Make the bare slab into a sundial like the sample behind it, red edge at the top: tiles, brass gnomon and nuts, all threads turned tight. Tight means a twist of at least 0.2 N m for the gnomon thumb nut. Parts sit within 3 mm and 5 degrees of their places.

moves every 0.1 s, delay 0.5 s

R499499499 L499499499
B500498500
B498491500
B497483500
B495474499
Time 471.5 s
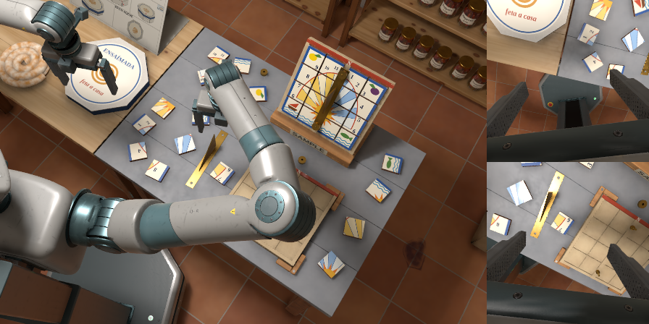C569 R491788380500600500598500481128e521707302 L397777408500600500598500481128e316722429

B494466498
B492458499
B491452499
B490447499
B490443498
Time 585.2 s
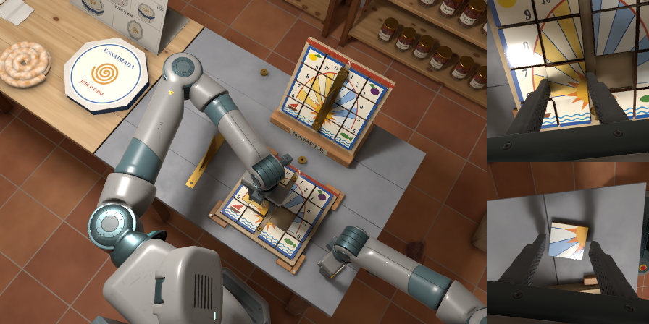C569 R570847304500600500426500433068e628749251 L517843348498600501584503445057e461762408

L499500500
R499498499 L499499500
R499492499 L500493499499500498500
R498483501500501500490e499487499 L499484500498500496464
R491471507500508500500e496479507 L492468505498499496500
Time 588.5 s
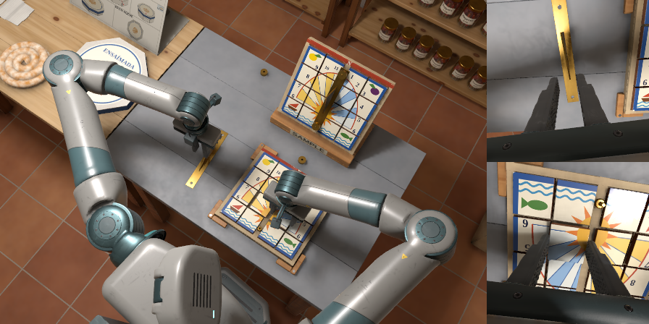C569 R533841338500600500416501554057e603744300 L471827384500600500588500453028e389757404

R500500499 L500544500
R499504500499500498500 L500546499500501499500
R499509500498500496500 L500542498e502516501
R499510500 L500533498
R499510500 L500523499500500500500
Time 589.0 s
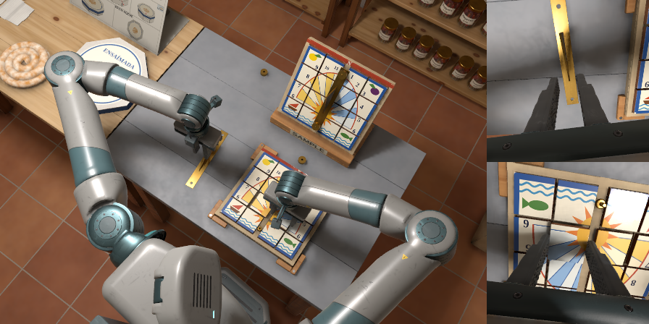C569 R534841338500600500416501554057e603744300 L471831384500600500588500453028e389758404

R500506499499500499500 L500512499
R500503499499500500510 L500505498500500500472
R500500499500500500507 L500501498
hold
hold
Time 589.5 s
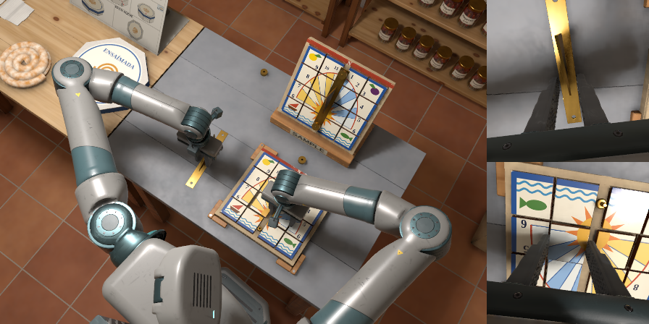C569 R533844338504600498416504554057e601745302 L471848384500600500588500452028e390765405

L500498499
R499493499502500502500 L500492499
R499484499503499504472 L501483498
R505470500503492504500 L508469494
R518462497501483502500 L516459487
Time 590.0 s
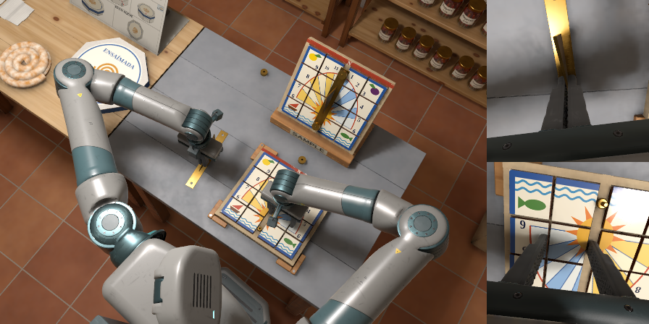C569 R533845338504600497416505554064e600746303 L471850384500600500588500452003e390766405

R529460499500469501500 L531457478501501500500
R536464501500456501500e519483469 L541463470501502500500
R542474503500447500500 L548474465500503500500
R545484504500442500500 L552484462e579488513
R548492503500439500500 L554492460500502500500e582493510
R548496502500438500500 L555496459500502500500e584494505
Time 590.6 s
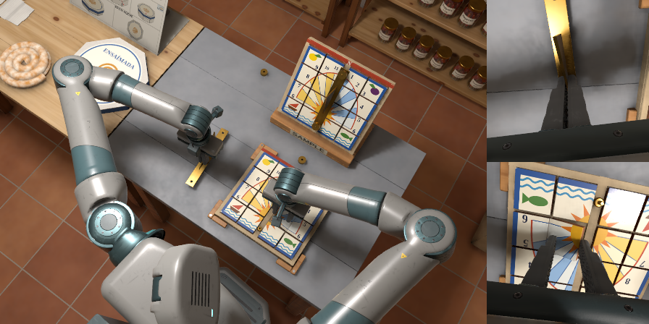C569 R534838339501600500412501548036e604742299 L472843383501600499588499453003e392764406

R549498502500438500500 L556498458500503499500e584497499
R549499502500438500500 L556498459
R548499503500438500500 L555498459500503499500
R548499503500439499500e513510478 L552498461
R547499503501439499500e511509480 L549499463500502499500
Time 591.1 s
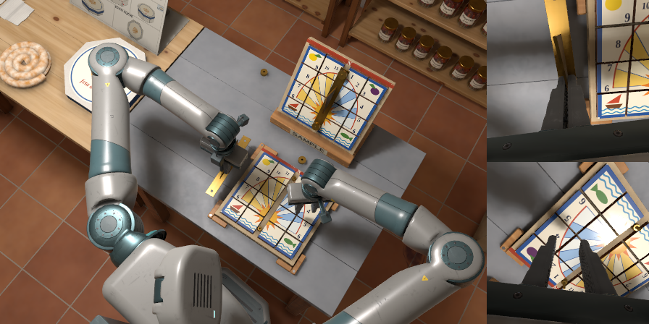C569 R550828340500600500402500481036e612739286 L491833370500600500587500450003e418758412

R546499503501440499500e510509481 L541502468500502499500
R546499503500440500500e509510482 L532506475
R546499503500441500500e507511486 L522508483
R545499504500440499500e506509487 L513506490
R545500503500440499500e506509487
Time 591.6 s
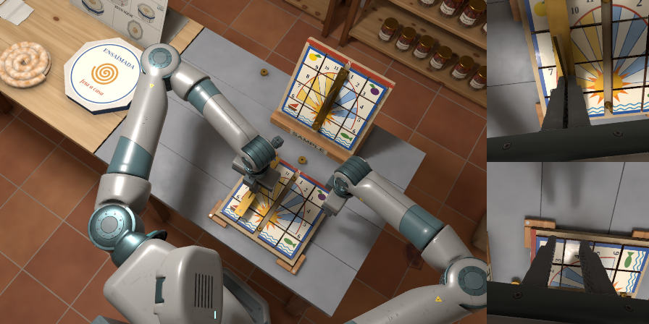C569 R570828342499600499450499414036e619744275 L514833355499600500585500447003e451757411

R545500504500440499500e505509489 L501500498
R546500503500441500500e504509492
R540503503500449500500
R531508502500460499500
R519509501501474499500
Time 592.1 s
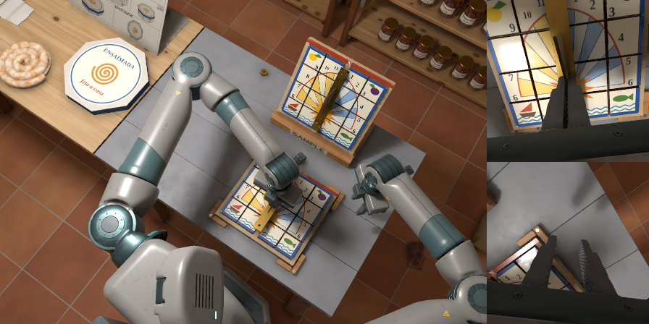C569 R589828344499600500529500404036e623748267 L527836346500600500584500446003e468759406

R509506500501486499500
R503502500
hold
hold
hold
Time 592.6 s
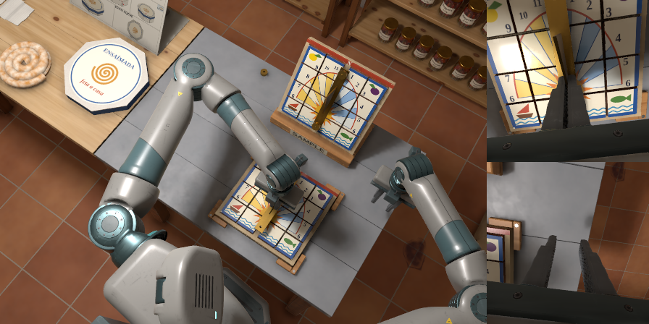C569 R606829346499600499587500450036e625751264 L527836345500600500584500446003e468759406

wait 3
R497498500 L498499500
hold
hold
L498499500
hold
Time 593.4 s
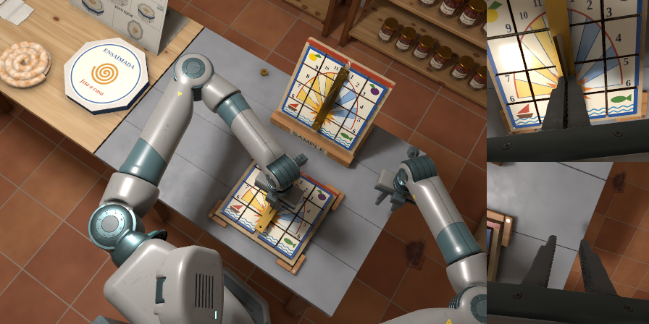C569 R608831346500600500592500461036e625753263 L527836345500600500584500446003e468759406

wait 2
L499499500
L499500500
L499502500501501500500
L499504500
L499505500
L499506500
L499506500
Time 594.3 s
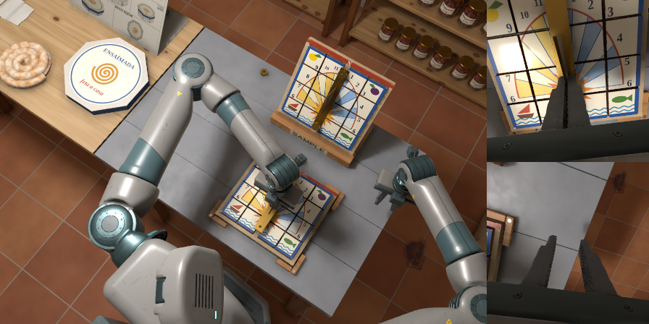C569 R608831346500600500592500461036e625752263 L527836346500600500584500446003e468759406

L499506499
L499506499
L499506499
L499506500
L499506500
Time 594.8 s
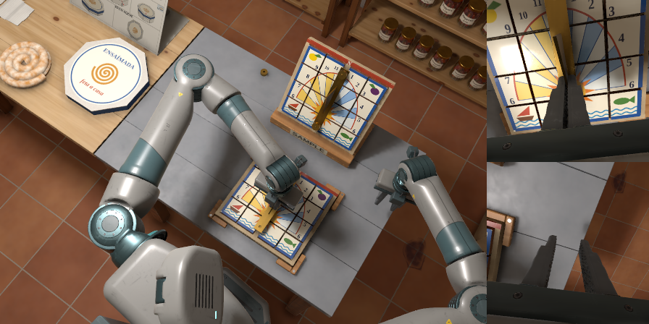C569 R608831346500600500592500461036e625752263 L527838346500600500584500445003e468760406

L499504500
hold
hold
L499501499500500499517
hold
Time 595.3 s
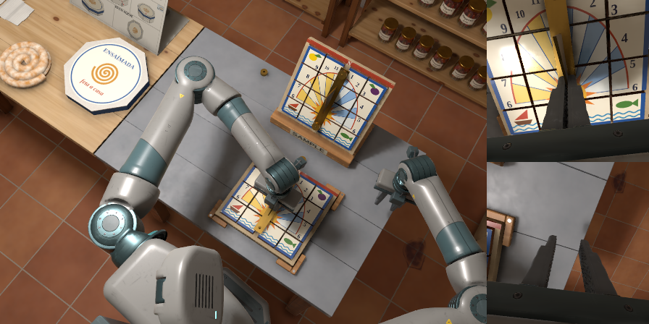C569 R608831346500600500592500461036e625752263 L527841346500600500583500445003e469763406

hold
hold
L499498500
L499487500
R498499500 L499473500500500500516
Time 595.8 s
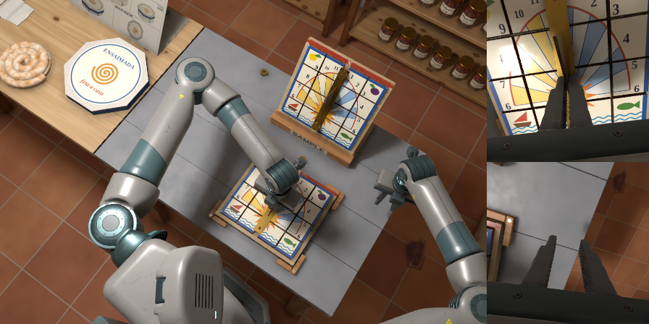C569 R608831346500600500592500461036e625752263 L527843346500600500583500445019e468764406

R493500504500499500500 L499456507500498500500
R485500510500498500500 L498444517500496500500
R470503521500497500500 L497439536500493500500
R456506532500496500500 L496441553500490500500
R444509541500495500500 L495449568500487501500e453472510
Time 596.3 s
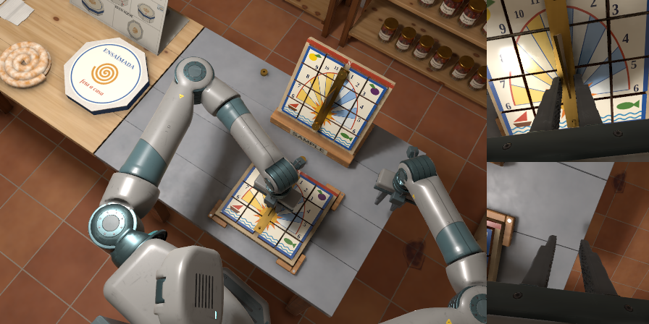C569 R608831346500600500592500461036e625753263 L527841346500600500584500445022e468763406

R438512546500494499500 L494458576500486500500e453478508
R435513548500493499500 L494471580500485500500
R434515548500493500500e462510564 L494482581500484500500
R433516549500493500500e458511562 L495491582501484500500
R433517549501494500500e455512559 L495496582501484500500
